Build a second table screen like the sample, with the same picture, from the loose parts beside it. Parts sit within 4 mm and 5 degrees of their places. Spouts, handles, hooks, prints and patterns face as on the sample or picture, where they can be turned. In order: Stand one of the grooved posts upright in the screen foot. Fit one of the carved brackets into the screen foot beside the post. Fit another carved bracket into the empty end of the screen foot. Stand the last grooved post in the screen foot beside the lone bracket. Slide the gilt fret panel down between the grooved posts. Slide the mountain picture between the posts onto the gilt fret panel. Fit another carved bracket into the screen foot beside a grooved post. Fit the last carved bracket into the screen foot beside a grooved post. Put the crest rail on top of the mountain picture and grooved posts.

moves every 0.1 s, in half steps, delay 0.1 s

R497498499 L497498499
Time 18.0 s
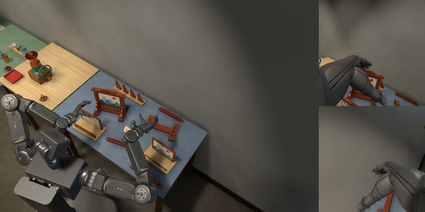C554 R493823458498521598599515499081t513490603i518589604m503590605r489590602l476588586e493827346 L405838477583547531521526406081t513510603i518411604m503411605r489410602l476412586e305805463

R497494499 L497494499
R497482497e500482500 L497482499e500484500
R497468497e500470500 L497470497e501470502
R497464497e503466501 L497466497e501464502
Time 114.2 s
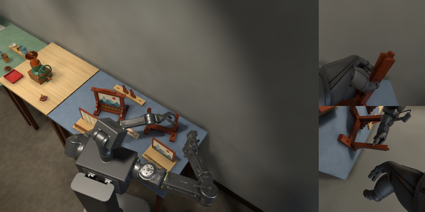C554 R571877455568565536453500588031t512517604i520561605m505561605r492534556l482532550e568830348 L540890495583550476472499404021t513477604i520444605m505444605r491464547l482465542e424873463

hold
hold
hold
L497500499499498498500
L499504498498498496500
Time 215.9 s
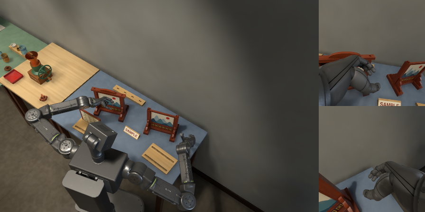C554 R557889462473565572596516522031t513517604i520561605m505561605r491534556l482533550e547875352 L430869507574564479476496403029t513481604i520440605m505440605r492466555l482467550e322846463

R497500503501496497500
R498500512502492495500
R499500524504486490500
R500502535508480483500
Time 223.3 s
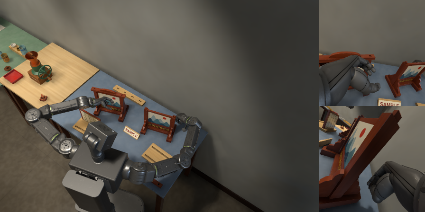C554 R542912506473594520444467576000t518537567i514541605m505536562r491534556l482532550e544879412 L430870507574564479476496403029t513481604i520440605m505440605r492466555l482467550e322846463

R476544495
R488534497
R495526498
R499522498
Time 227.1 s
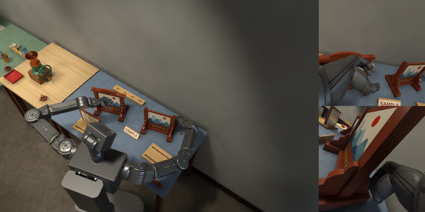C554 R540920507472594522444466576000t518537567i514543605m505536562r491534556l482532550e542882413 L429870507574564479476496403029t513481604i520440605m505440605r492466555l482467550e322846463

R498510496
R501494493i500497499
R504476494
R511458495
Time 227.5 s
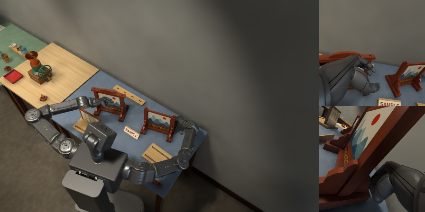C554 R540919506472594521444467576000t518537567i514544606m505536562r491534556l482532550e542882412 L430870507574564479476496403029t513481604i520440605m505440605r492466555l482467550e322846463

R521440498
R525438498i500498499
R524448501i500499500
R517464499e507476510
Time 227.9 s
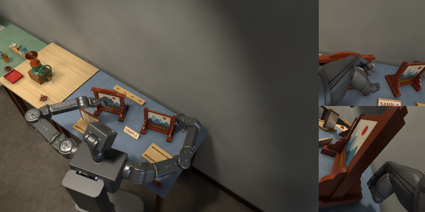C554 R544910506473594521444467576000t518537567i514540604m505536562r491534556l482532550e544878412 L430869507574564479476496403029t513481604i520440605m505440605r492466555l482467550e322846463

hold
hold
hold
R499498498
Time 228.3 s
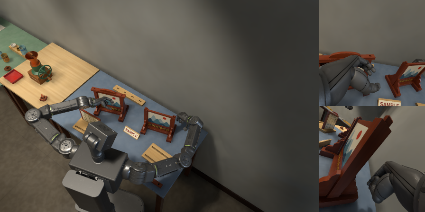C554 R545907507473594521444467576000t518537567i514540605m505536562r491534556l482532550e545876413 L430869507574564479476496403029t513481604i520440605m505440605r492466555l482467550e322846463

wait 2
Rt500500507i499507502m500500504
Rt498493525i500523504m500503519
Rt496472536i502536502m499522536
Rt496457529i504539498m500544538l500501500
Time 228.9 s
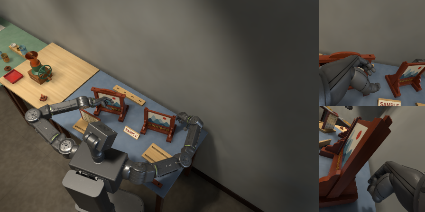C554 R545907507473594520444467576006t516531591i514560608m504539582r491534556l482532550e545876413 L430869507574564479476496403029t513481604i520440605m505440605r492466555l482467550e322846463

Rt497461513i505529496m499548524l501501500
Rt499475500i504518496m502535507
Rt500489498
Rt500495499
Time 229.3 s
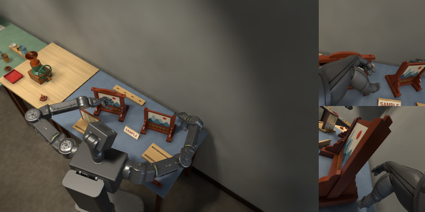C554 R545908507473594520444467576081t513492604i519589605m505588605r491534556l482533550e545876413 L430869507574564479476496403029t513481604i520440605m505440605r492466555l482467550e322846463

hold
hold
R501492497
R506482498
R514464496
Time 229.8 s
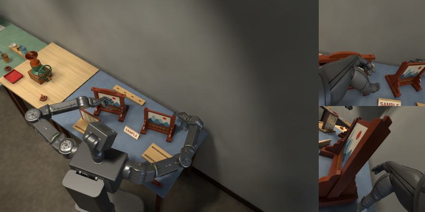C554 R546907507473594520444467576081t513490603i519589604m505589605r491534556l482533550e545876413 L430869507574564479476496403029t513481604i520440605m505440605r492466555l482467550e322846463

R520446496
R527422497
R529404496e511446515
R524390496e515430511
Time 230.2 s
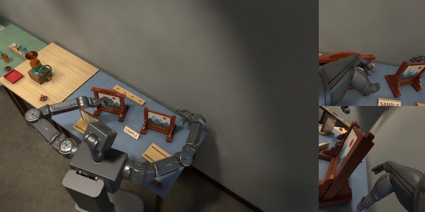C554 R550895506473594521444467576081t513490603i519589604m505589605r491534556l482533550e546870414 L430869507574564479476496403029t513481604i520440605m505440605r492466555l482467550e322846463

R518382497e515422509
R509378496e514418507
R503374497e509418511
R499374498e503416512
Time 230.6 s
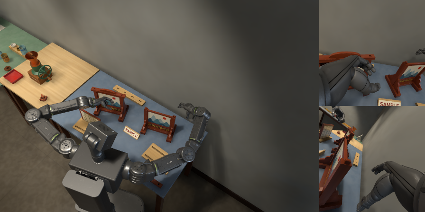C554 R552875506473594520444467576081t513490603i519589604m505589605r491534556l482533550e549857415 L430870507574564479476496403029t513481604i520440605m505440605r492466555l482467550e322846463

R499376498e497414514 Le503502503
R499384498e490418513
R498398496e488426518
R498422496e487446514
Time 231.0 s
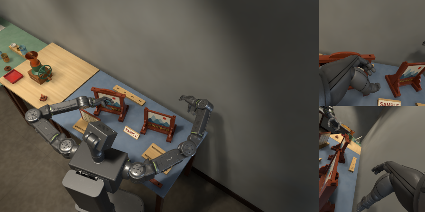C554 R552856506473594520444467576081t513490603i519589604m505589605r491534556l482533550e549843417 L430870507574564479476496403029t513481604i520440605m505440605r492466555l482467550e322846463

R498444496
R499470498
hold
hold
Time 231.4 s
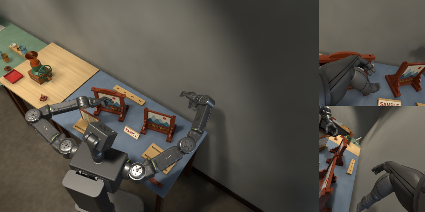C554 R552849506473594520444467576081t513490603i519589604m505589605r491534556l482533550e547838419 L430870507574564479476496403029t513481604i520440605m505440605r492466555l482467550e322846463

R498498496
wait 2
B498499497
B492498487
B483495472
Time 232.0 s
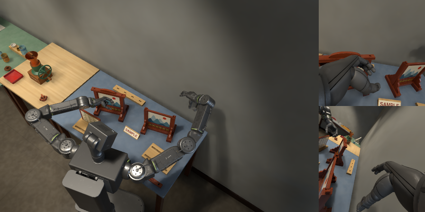C554 R553849505473594520445467577081t513490603i519589604m505589605r491534556l482533550e548838415 L430870507574564479476496403029t513481604i520440605m505440605r492466555l482467550e323846463

B473493458
B466491446
B460490437
B456489431
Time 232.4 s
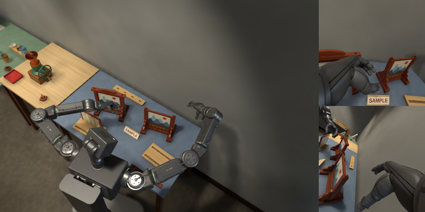C554 R568848473476594524456467583081t513490603i519589604m505589605r491534556l482533550e551838381 L446869492570564469463496407029t513481604i520440605m505440605r492466555l482467550e335846464

B454489428
B454489427
B457489430
B461490437
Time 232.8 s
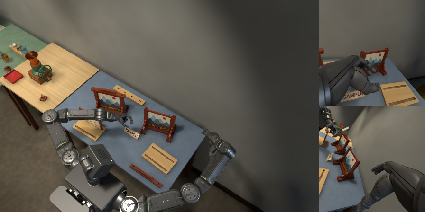C554 R582849420482594529475467591081t513490603i519589604m505589605r491534556l482533550e545838335 L467869464562564455444496418029t513481604i520440605m505440605r492466555l482467550e353846461

B466492447
B473493458
B482495471
B492498486
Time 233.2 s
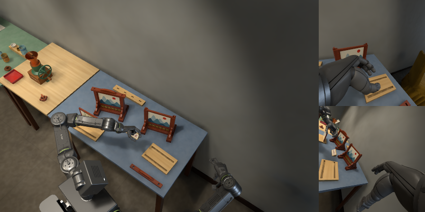C554 R584848382486594532488467594081t513490603i519589604m505589605r491534556l482533550e536838308 L478869443554564446432496427029t513481604i520440605m505440605r492466555l482467550e363847458

hold
hold
hold
hold
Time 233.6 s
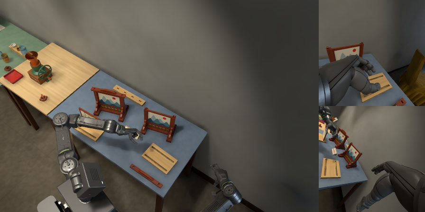C554 R585849381486594531490467594081t513490603i519589604m505589605r491534556l482533550e536838307 L479870443553564445431496428029t513481604i520440605m505440605r492466555l482467550e364847458

hold
hold
hold
hold
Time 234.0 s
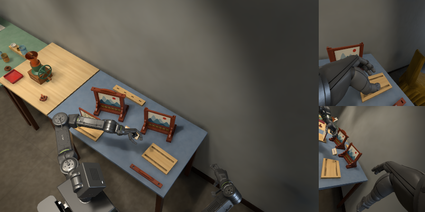C554 R584849380487594531490467594081t513490603i519589604m505589605r491534556l482533550e536838307 L478869442554564445431496428029t513481604i520440605m505440605r492466555l482467550e363846458

hold
hold
L501508491t500502500i500498500m501498500
L504520483503498501500
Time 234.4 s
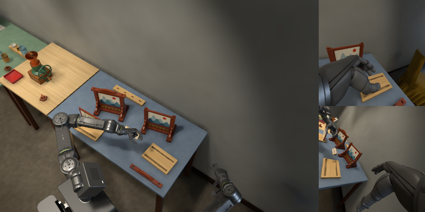C554 R584849380487594531490467594081t513490603i519589604m505589605r491534556l482533550e536838306 L478870442554564445431496428029t513481604i520440605m505440605r492466555l482467550e363847458

L507540471504496505500
L511556459507494506500
L515574444509492507500
L518586436510490509500
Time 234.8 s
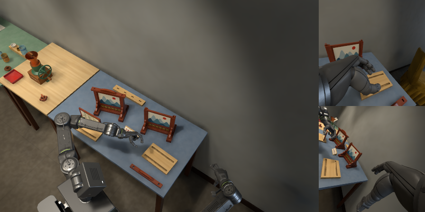C554 R584849380487594531490467594081t513490603i519589604m505589605r491534556l482533550e536838307 L480877437553567448433496426032t513483604i520438605m506438605r492466555l482467550e368849459

L520594430510490509500
L522598428510488509500
L522598428512488508500e590562507
L522598428512488508500e596566501
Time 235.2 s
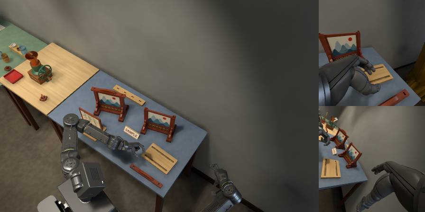C554 R584849380487594531490467594081t513490603i519589604m505589605r491534556l482533550e536838306 L484893426552573456438497422033t513483604i520438605m506438605r492466555l482467550e380858461

L519594433511490506500e591564494
L518590440509492507500e581566487
L515578453507494506500
L511566465506496504500
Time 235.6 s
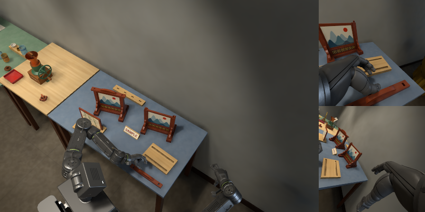C554 R584849380487594531490467594081t513490603i519589604m505589605r491534556l482533550e536838306 L487910415552577463442500418033t513483604i520438605m506438605r492466555l482467550e394869460

L508548477
L504532490
hold
hold
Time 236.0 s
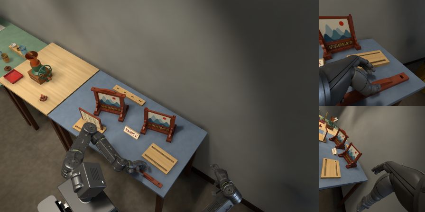C554 R584849380487594531490467594081t513490603i519589604m505589605r491534556l482533550e536838306 L489918412551579465443500418033t513483604i520438605m506438605r492466555l482467550e398874458

hold
hold
L498504501
L500512500
L501524497
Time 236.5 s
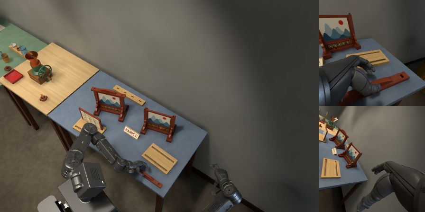C554 R584849380487594531490467594081t513490603i519589604m505589605r491534556l482533550e536838306 L489919412551579465443500417033t513483604i520438605m506438605r492466555l482467550e398875458

L503532497
L503536497
L503534497e510512493
L503528497e508510494
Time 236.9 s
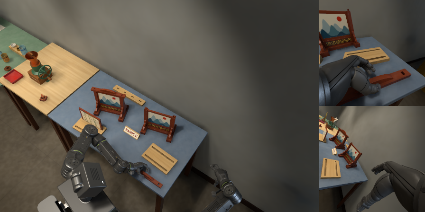C554 R584849380487594531490467594081t513490603i519589604m505589605r491534556l482533550e536838306 L490925411551579465443500418033t513483604i520438605m506438605r492466555l482467550e398878456

L501518497
hold
hold
hold
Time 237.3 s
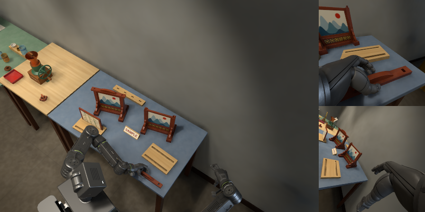C554 R584849380487594531490467594081t513490603i519589604m505589605r491534556l482533550e536838306 L490927411551579465443500418033t513483604i520438605m506438605r492466555l482467550e399879456

hold
Lt500495500i500505500m500504500
hold
Li500505500m500504500
Lt500496500i500505500m500504500
Li500505500m500504500
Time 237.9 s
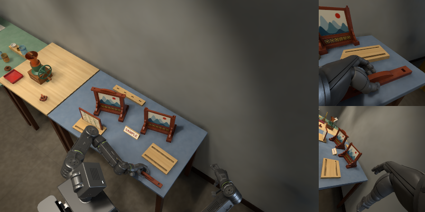C554 R584849380487594531490467594081t513490603i519589604m505589605r491534556l482533550e536838306 L490927411551579465443500418023t513479604i520443605m506442605r492466555l482467550e399879456

Lt500497500i500505500m500504500
Lt500497500i500506500m500504500
Lt500497501i500506500m500504501
Lt499497500i500506499m500504500
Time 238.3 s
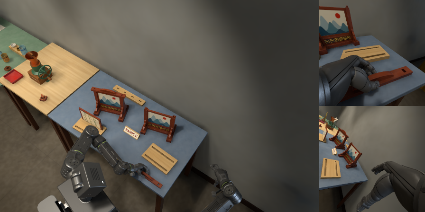C554 R584849380487594531490467594081t513490603i519589604m505589605r491534556l482533550e536838306 L490927411551579465443500418014t513475604i520449606m506447605r492466555l482467550e399879456

Lt499500500i500501499m500505500
Lm500505500
Li499500500m500505500
Lt501493499i499503500m499501499
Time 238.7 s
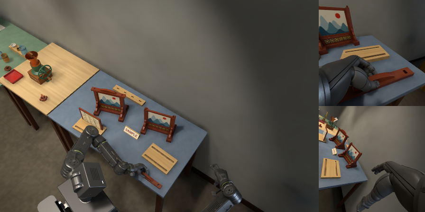C554 R584849380487594531490467594081t513490603i519589604m505589605r491534556l482533550e536838306 L490927411551579465443500418012t513476605i520451605m506451606r492466555l482467550e399879456

Lt501484495i498507498m499504497r500500498l500500498
Lt502477492i498510496m499507495
Lt502478492i498510496m499509495r500500497l501500498
L498496501i498511496m499510495l501499498
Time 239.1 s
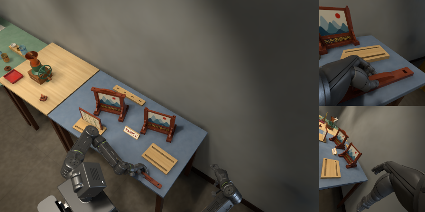C554 R584849380487594531490467594081t513490603i519589604m505589605r491534556l482533550e536838306 L490927411551579465443500418009t512473604i520452605m505451605r492466554l482467548e399879456

L498490501r500500498
L497474499r500500498l500500498
L497454499r500500498l500500498
L499444498
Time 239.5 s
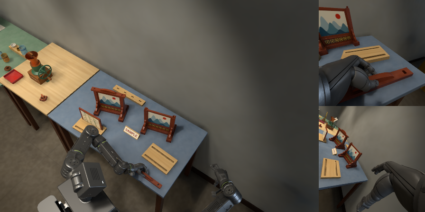C554 R584849380486594531490467594081t513490603i519589604m505589605r491534556l482533550e536838306 L490925411551579465444500417009t512473604i519452605m504452605r492466551l482466546e399877456

L500444500r500500498l500500498e507470512
L497458499
L498474501
Lr500499498l500499499
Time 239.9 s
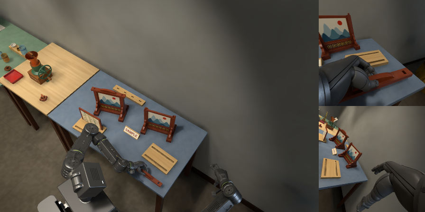C554 R584849380486594531490467594081t513490603i519589604m505589605r491534556l482533550e536838306 L490917411551579465443500418009t512473604i519452605m504452605r492466549l482466544e400873458

hold
hold
L499492509500498500500
L503484523
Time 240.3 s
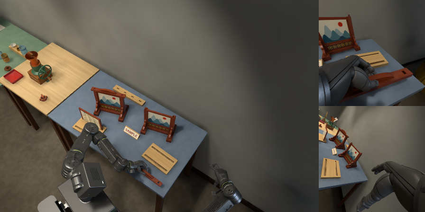C554 R584849380487594531490467594081t513490603i519589604m505589605r491534556l482533550e536838306 L490916411551579465443500418009t512473604i519452605m504452605r492465547l482465543e400873458

L508470544499496498500t502479492r499499499l500499499
L512458564499494498500
L515446587499492498500
L519436601499490498500e471446514
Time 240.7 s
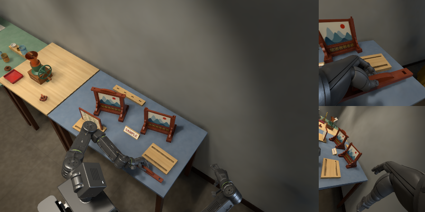C554 R584849380486594531490467594081t513490603i519589604m505589605r491534556l482533550e536838306 L492911419552578466446500416009t512473604i519452605m504452605r491464547l481465543e396868460

L521432611499488498500e473442514
L522430612499488498500e479444511
L522428612500488500500e484450509
L522428612502490499500e490454507
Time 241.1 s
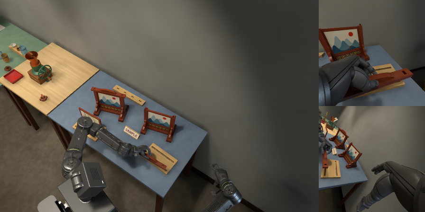C554 R584849380487594531490467594081t513490603i519589604m505589605r491534556l482533550e536838306 L497900438555578469451500413009t512473604i519452605m504452605r491464547l481465542e392859462

L522426612501490497500
L522428612501490497500
L522428612499488498500
L522428612499488498500
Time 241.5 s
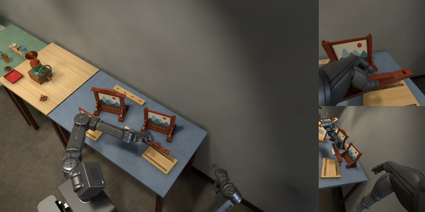C554 R584849380487594531490467594081t513490603i519589604m505589605r491534556l482533550e536838306 L501888457557578473456500410009t512473604i519452605m504452605r491464547l481465542e391852463

L522428612499488498500
L522428612501488497500e529468501
L522428612501488497500
L521430611501488497500
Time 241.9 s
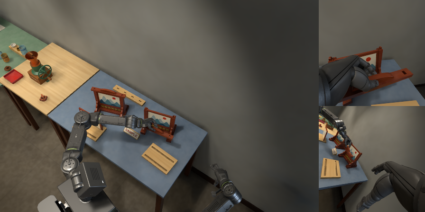C554 R584849380487594531490467594081t513490603i519589604m505589605r491534556l482533550e536838306 L505876476559577476462500407009t512473604i519452605m504452605r491464547l481465542e395847463

L520434609502488499500
L520440602502490499500
L517454586502492499500
L512472569501492497500
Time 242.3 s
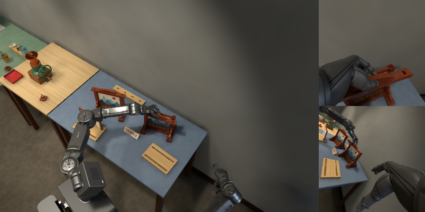C554 R584849380487594531490467594081t513490603i519589604m505589605r491534556l482533550e536838306 L510866495561577479467500405009t512473604i519452605m504452605r491464547l481465542e403843462

L507492543
L504508524t502480492i498512495m501509496r500499500
L499514509
L499514503
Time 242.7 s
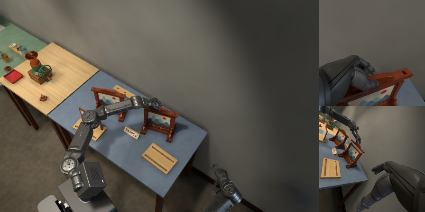C554 R584849380487594531490467594081t513490603i519589604m505589605r491534556l482533550e536838306 L512864502562576481470500405009t512473604i519452605m505452605r491464547l481464542e406844461

hold
hold
hold
hold
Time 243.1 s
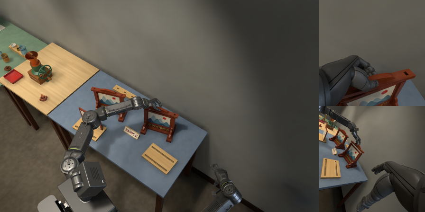C554 R584849380487594531490467594081t513490603i519589604m505589605r491534556l482533550e536838306 L512866503562576481470501405009t511473604i519452605m506451605r491464547l481464542e406844461

L497500497497494503500
L497502497496490506500
L497502497497488508500
L498500496
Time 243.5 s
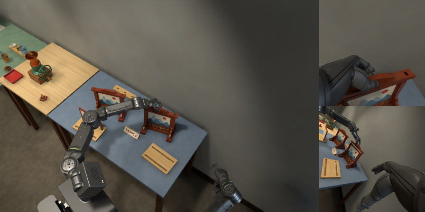C554 R584849380487594531490467594081t513490603i519589604m505589605r491534556l482533550e536838306 L511867503561578483474498403009t511473604i519452605m506451605r491464547l481464542e408843461

L498498496499494503500
hold
hold
hold
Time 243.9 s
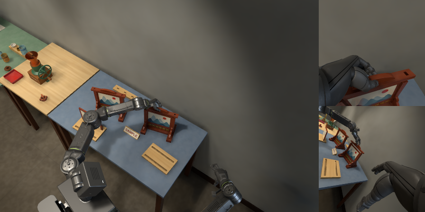C554 R584849380487594531490467594081t513490603i519589604m505589605r491534556l482533550e536838306 L512867502560578484477498403009t511473604i519453605m506451605r491464547l481464542e408843461

L497502497
L497506497
L497510497500498500500t504480492i499511495
L497512497e504500498
L497510497
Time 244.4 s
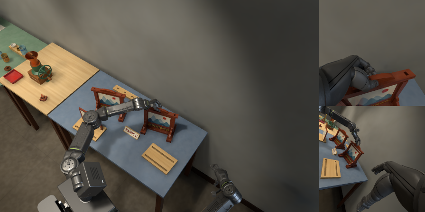C554 R584849380487594531490467594081t513490603i519589604m505589605r491534556l482533550e536838306 L511868502560578484477498403009t512473604i520453605m506451605r491464547l481464542e408843461

hold
hold
hold
L497496499
